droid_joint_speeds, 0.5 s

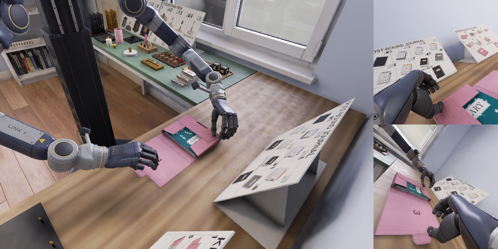R joints 52 64 -112 78 -20 25 76, 520 -68 793, 23 48 -85, 38 76 53, 31, tips 15 24 125, 21 70 125, 4 70 125, -12 70 121, -28 72 109. L joints 68 47 -91 74 117 -24 -52, 590 205 799, 33 -52 -79, -85 21 -49, 30, tips 15 -25 124, 21 -70 125, 4 -70 125, -12 -71 122, -28 -73 109. Torso joints 536. Base. Camera 899 -300 1324, -52 56 -64, 70 71 5

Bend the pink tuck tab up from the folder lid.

[0.07, -0.07, 0.00, -0.14, -0.01, 0.16, -0.10, 0.67, 0.000, 0.000, 0.000, 0.000, 0.000, 0.000, 0.000, 0.000, 0.000, 0.000, 0.000, 0.000, 0.000, 0.000, 0.000, -0.01, -0.02, 0.02, -0.02, 0.00, -0.01, -0.02, 0.48, 0.000, 0.000, 0.000, 0.000, 0.000, 0.000, 0.000, 0.000, 0.000, 0.000, 0.000, 0.000, 0.000, 0.000, 0.000, 0.000, 0.000, 0.000, 0.000]
